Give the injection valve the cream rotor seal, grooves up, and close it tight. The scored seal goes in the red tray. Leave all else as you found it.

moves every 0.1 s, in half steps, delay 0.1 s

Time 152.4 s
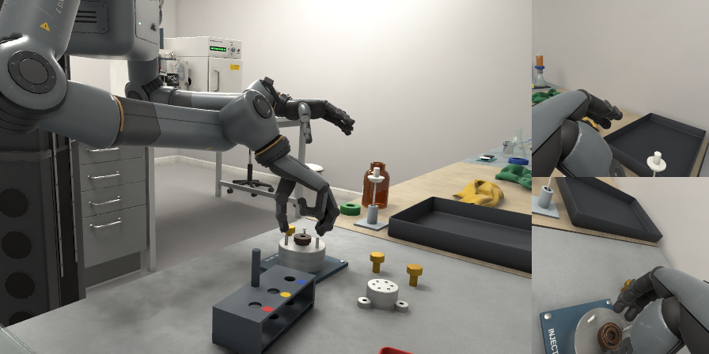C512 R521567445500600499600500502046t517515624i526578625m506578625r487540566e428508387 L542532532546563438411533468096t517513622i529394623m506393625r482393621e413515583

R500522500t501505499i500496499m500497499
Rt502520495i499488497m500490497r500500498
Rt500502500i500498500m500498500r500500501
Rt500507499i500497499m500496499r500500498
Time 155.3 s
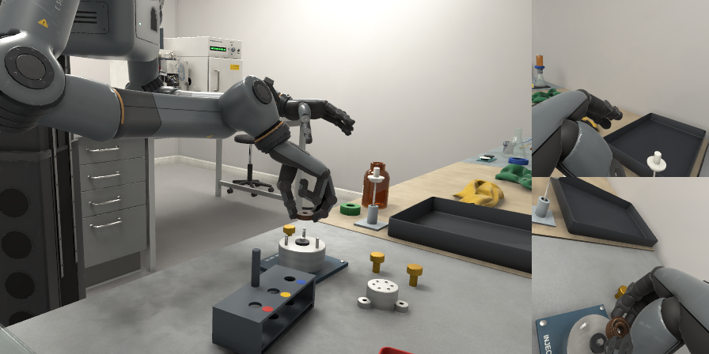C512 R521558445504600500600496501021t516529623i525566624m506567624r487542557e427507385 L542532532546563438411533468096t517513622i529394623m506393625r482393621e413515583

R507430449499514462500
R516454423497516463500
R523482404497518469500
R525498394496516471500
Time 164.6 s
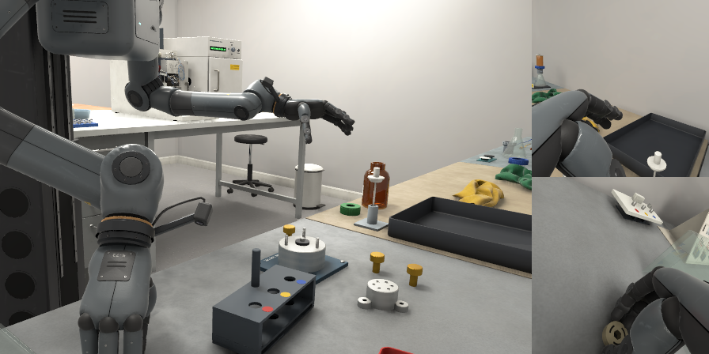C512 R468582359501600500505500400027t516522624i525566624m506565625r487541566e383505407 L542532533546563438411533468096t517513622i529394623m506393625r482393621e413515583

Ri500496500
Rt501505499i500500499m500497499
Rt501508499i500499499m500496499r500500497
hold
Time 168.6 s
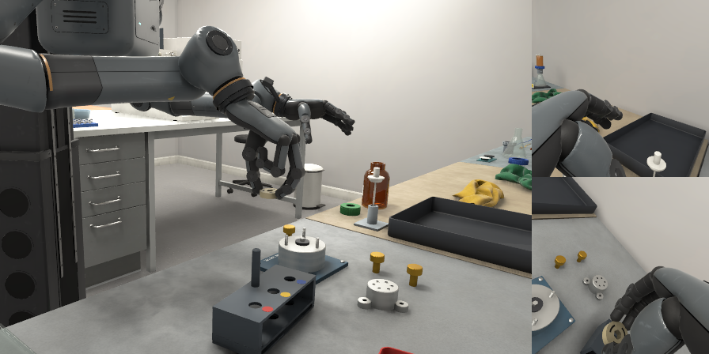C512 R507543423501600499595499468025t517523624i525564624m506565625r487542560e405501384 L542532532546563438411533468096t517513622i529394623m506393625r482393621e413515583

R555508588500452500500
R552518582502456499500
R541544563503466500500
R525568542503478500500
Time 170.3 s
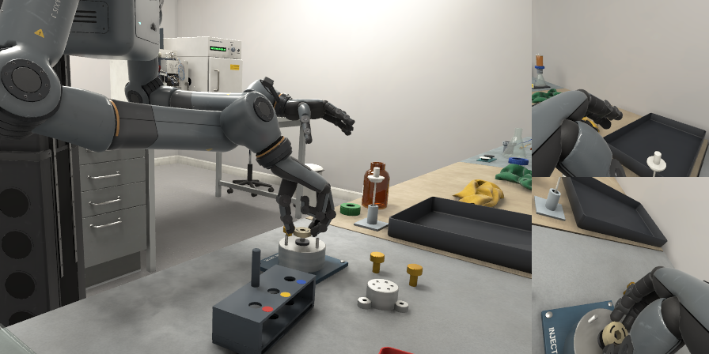C512 R522567445501600499600499506025t516523623i525564624m506565625r487542561e425511390 L542532532546563438411533468096t517513622i529394623m506393625r482393621e413515583

R500508500
R502506499
hold
hold
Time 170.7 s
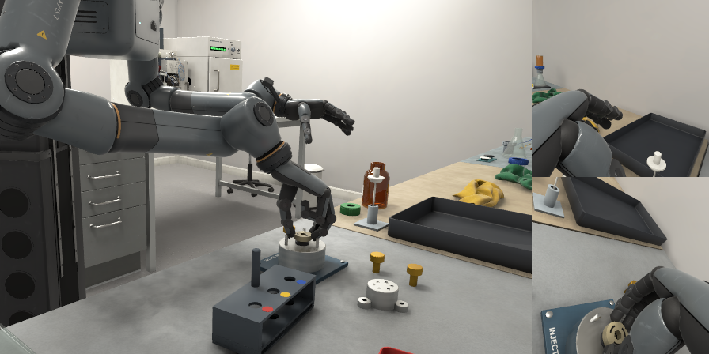C512 R522569445501600499600499506025t516522623i525564624m506565625r487542561e425511390 L542532532546563438411533468096t517513622i529394623m506393625r482393621e413515583

R500502500t501507499m500496498r500499500
Rt502511498i500497499m500494497r500500499
R500502500499498498500t502512498i500496499r500500498
R501504502m500494498r500501497
R500504503500504500500t501513498i500496499m500494498
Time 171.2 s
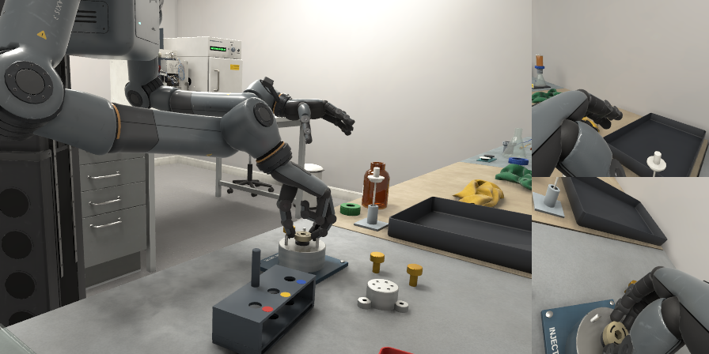C512 R522569445502600499600498506024t516523623i525564624m506564624r487542560e425511390 L542532532546563438411533468096t517513622i529394623m506393625r482393621e413515583

R498502501500508500500t501514497i500496499m500493498r500501498
R498504501500500500500t502516497i500495499m500492497
R499504498500492500500i500494499
R500504497500498500500r500500499
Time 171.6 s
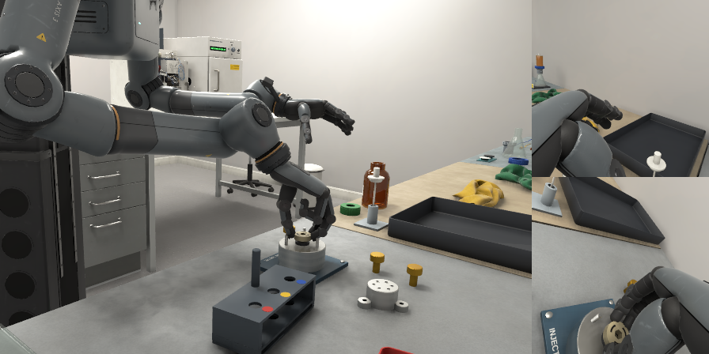C512 R522569445502600498600498504024t516524623i525563624m506564624r486543557e425512391 L542532532546563438411533468096t517513622i529394623m506393625r482393621e413515583

R502504499501506502500
R502506499
R502506499500500500500
R502506499
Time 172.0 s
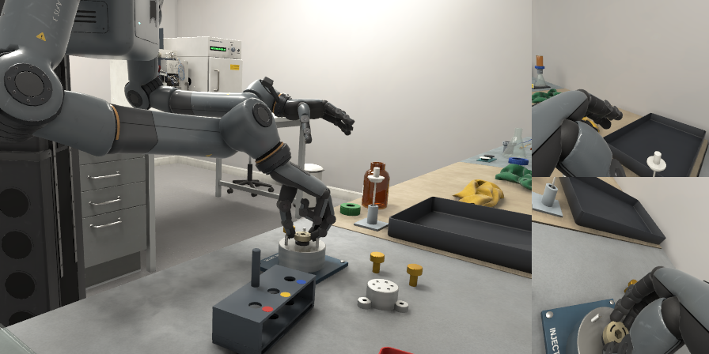C512 R522569445502600499600498504023t517524624i525563625m506564624r486543556e425512391 L542532532546563438411533468096t517513622i529394623m506393625r482393621e413515583

R500508500500498500500
hold
hold
R500504497506496500500
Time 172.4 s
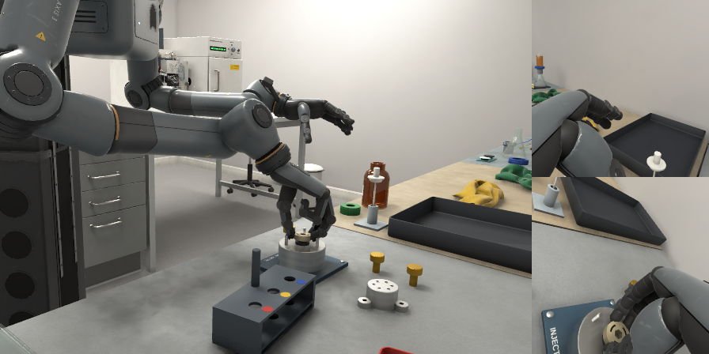C512 R522569445502600499600498505023t517524624i525563625m506564624r486543556e425511391 L542532532546563438411533468096t517513622i529394623m506393625r482393621e413515583

R500502497510492499500
R502502499507490499500
Rt500516496
R500504500500504500500
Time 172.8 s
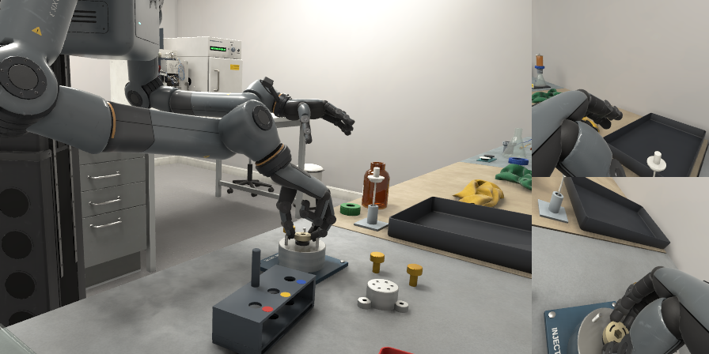C512 R522569445502600504599497510023t517524624i525563625m506564624r486543556e425510388 L542532532546563438411533468096t517513622i529394623m506393625r482393621e413515583

R498504501500514500500
R497504500500500500500
R497504497500484500500
R499506496500494500500
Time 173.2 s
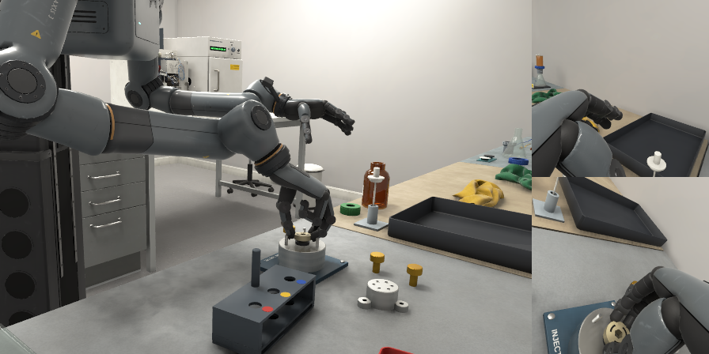C512 R522569445503600503600497507023t516524623i525564625m506564624r486543556e424510389 L542532532546563438411533468096t517513622i529394623m506393625r482393621e413515583

R502506496500512500500
R503506497500510500500
R502506499500498500500
R502508499
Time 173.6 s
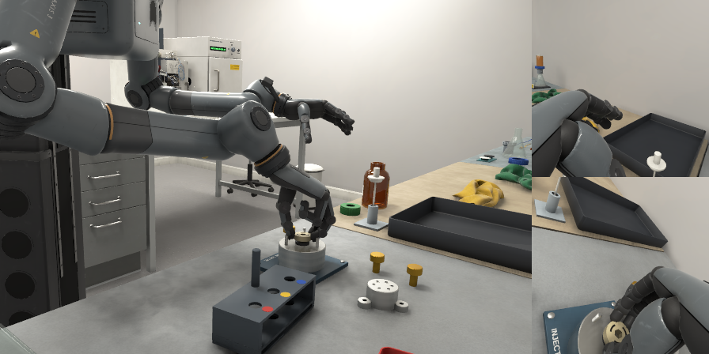C512 R522569445503600504600497507023t516524623i525563625m506564624r486543556e423511390 L542532533546563438411533468096t517513622i529394623m506393625r482393621e413515583

hold
hold
hold
R500510497504500499500t501520495i499492497m500491497
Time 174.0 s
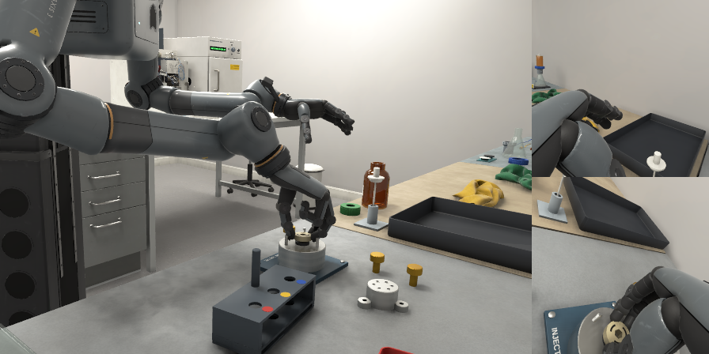C512 R522570445503600504600496509023t516524623i525563625m506564624r486543556e424510389 L542532532546563438411533468096t517513622i529394623m506393625r482393621e413515583

R499514496509500498500t503531489i499486494m500486494r500500501
R500518497507500499500t504537485i499483493m500483492
R499522498t505538485i499483494m500482493
R499524498t505538485r500500499
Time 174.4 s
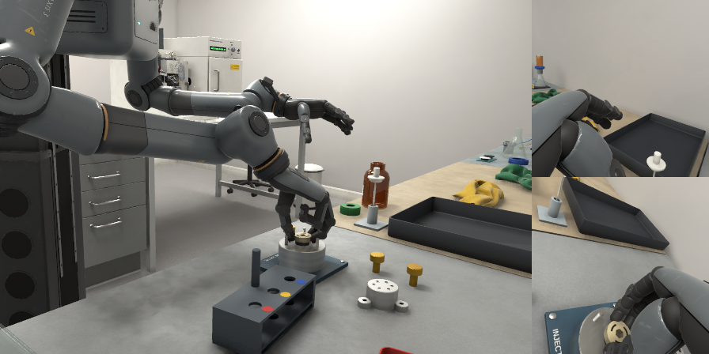C512 R522570445505600508599494509022t516524623i525562624m506563623r486543557e422510389 L542532532546563438411533468096t517513622i529394623m506393625r482393621e413515583

R500524497
R500524497
R502526499
hold
hold
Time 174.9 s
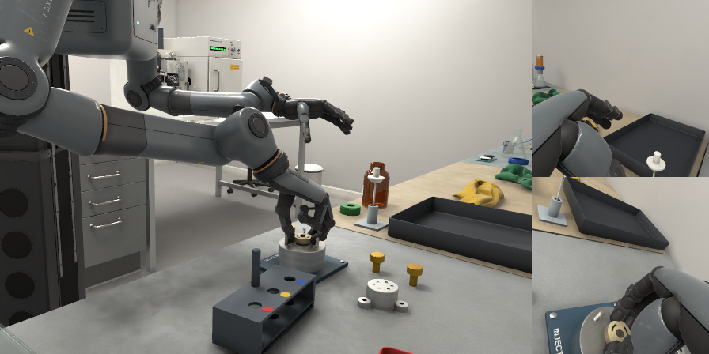C512 R522571445505600508599494509022t516525623i525562624m506564624r486543556e422510389 L541532532546563438411534468096t517513622i529394623m506393625r482393621e414515583

hold
R500516500500500500500
R500506500
R500500500
R500496500
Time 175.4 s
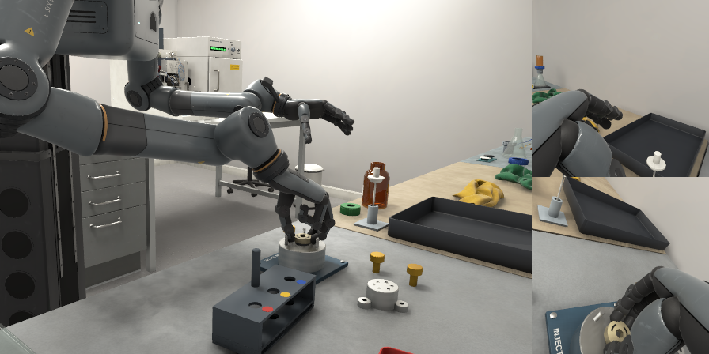C512 R522571445505600508599494509022t516525623i525563624m506564624r486543556e422510389 L542532532546563438411533468096t517513622i529394623m506393625r482393621e413515583

R500496500
R500496500502500499500
hold
hold
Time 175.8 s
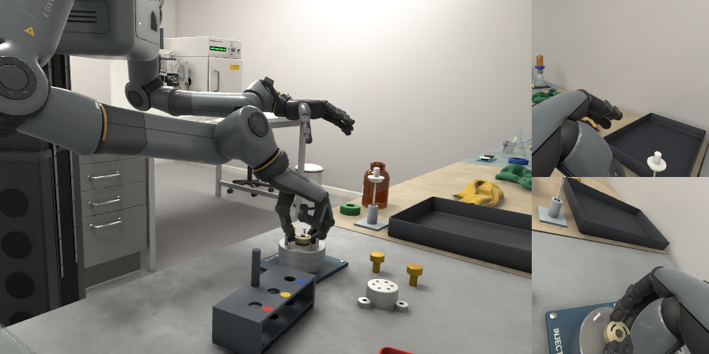C512 R522570445505600509599494509022t516525623i525563624m506564625r486543556e421510389 L542532532546563438411533468096t517513622i529394623m506393625r482393621e413515583

R501498502500498500500t502520495i499491497m500490496
Rt501500500i500499500m500499500
R501498502500498500500t500499500i500501500m500501500
R500498500500498500500t500499500i500502500m500502500
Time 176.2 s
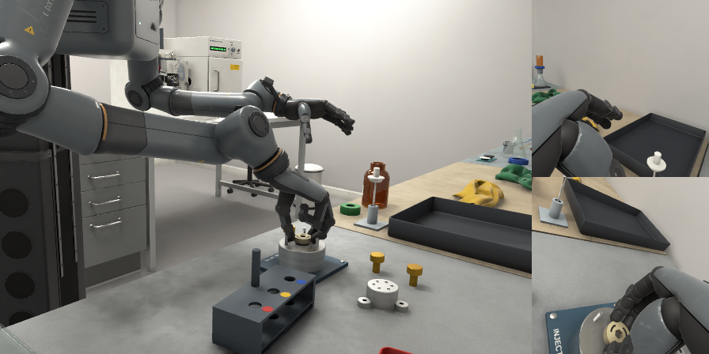C512 R522570445505600509599494510024t516523624i525563625m506565625r486543556e422510389 L542532532546563438411533468096t517513622i529394623m506393625r482393621e413515583

Rt500500499i500503500m500502500
R500498500497500500500t500499500i500503500m500503500
R500486500490502501500t500494499i501508500m500508499r500499504
R500472503484502503500t501495500i501508500r500499505
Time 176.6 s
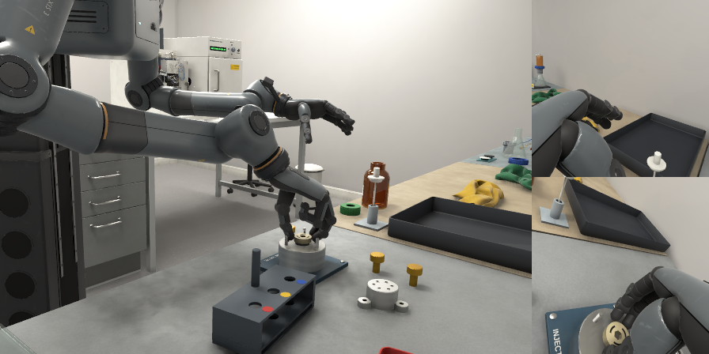C512 R522569445505600507599494510029t516521623i525567625m506568625r486543556e422509388 L542532532546563438411533468096t517513622i529394623m506393625r482393621e413515583

R500466503488502508500t501497500m500505500r500500506e525496492
R501464502495500507500t501501500r500499506e524490488
R500478500498500504500r500499505
R499492498t500502500r500499504
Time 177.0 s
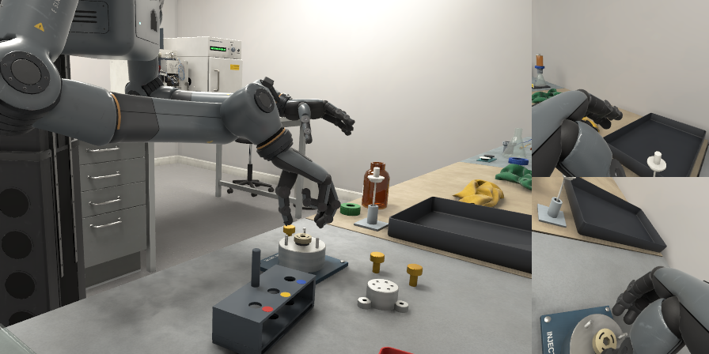C512 R522562445501600500600499510040t517518623i526574625m506574625r487541564e426509387 L542532532546563438411533468096t517513622i529394623m506393625r482393621e413515583

hold
R500500500
R503502497t500497500i500503500m500503500
R520500480t500492500i501509500m500509500
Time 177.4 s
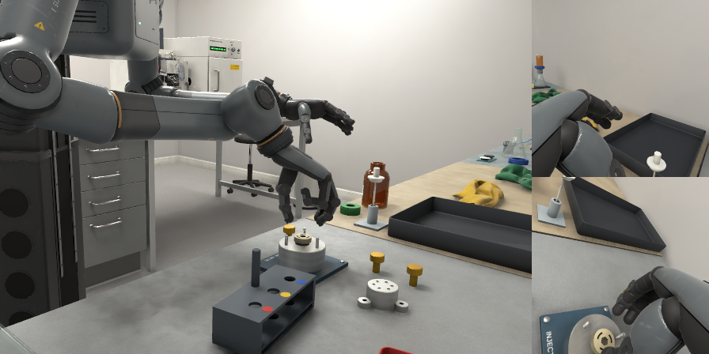C512 R522562445501600500600499509038t517519623i526574625m506574625r487541566e426508387 L542532532546563438411533468096t517513622i529394623m506393625r482393621e413515583

R537500460500502500500t500491500i501509500m500509500
R551500443500504500500
R560500432500504500500
R565500428500504500500
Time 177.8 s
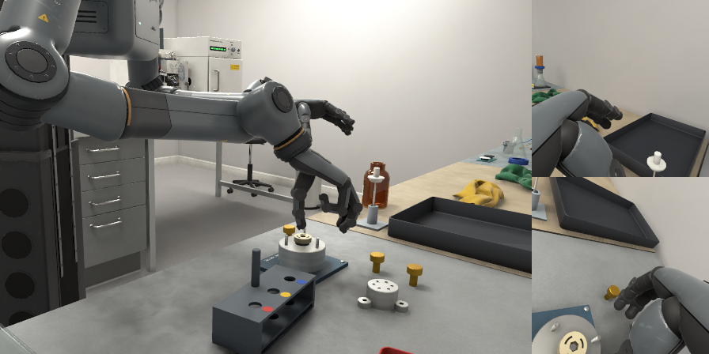C512 R531562435500600500600500507056t517511623i527583625m506583625r487541566e430507385 L542532532546563438411533468096t517513622i529394623m506393625r482393621e413515583

R565500428500504500500
R562500428500504500500
R557500435
R546512447499502498500
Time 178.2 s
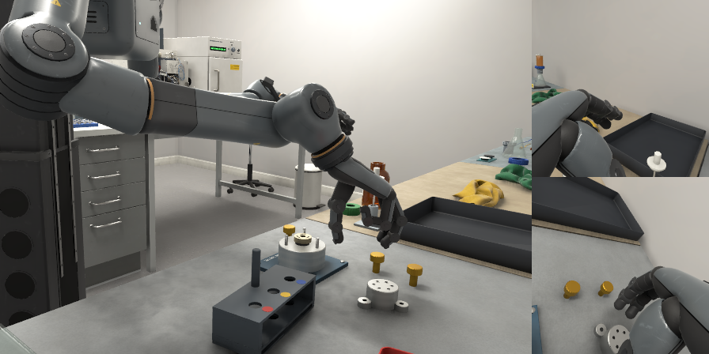C512 R544562420500600500600500505057t517510623i527583625m506583625r487541566e438503382 L542532532546563438411533468096t517513622i529394623m506393625r482393621e413515583

R534524463499504498500
R517534480
R506532495
R500520500
